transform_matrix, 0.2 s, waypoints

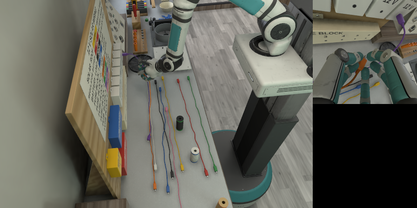R 600 -193 217, 59 -52 -62, -77 -59 -24, 22, tips 0 -19 147, 18 -5 147, 11 15 147, -11 17 147, -19 -7 147. Base. Camera 561 767 1059, -1 -65 -76, -100 8 -5
matrix: 0.235 -0.773 0.590 0.600 -0.620 -0.586 -0.522 -0.193 0.749 -0.243 -0.617 0.217; gripper: 0.022; thumb: 0.000 -0.019 0.147; index: 0.018 -0.005 0.147; middle: 0.011 0.015 0.147; ring: -0.011 0.017 0.147; little: -0.019 -0.007 0.147
base: 0.000 0.000 0.000

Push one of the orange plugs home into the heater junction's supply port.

matrix: 0.330 -0.672 0.663 0.598 -0.574 -0.701 -0.423 -0.213 0.749 -0.241 -0.617 0.237; gripper: 0.019; thumb: 0.000 -0.018 0.146; index: 0.018 -0.005 0.146; middle: 0.010 0.015 0.147; ring: -0.013 0.006 0.144; little: -0.013 0.003 0.143
base: 0.000 -0.001 0.000
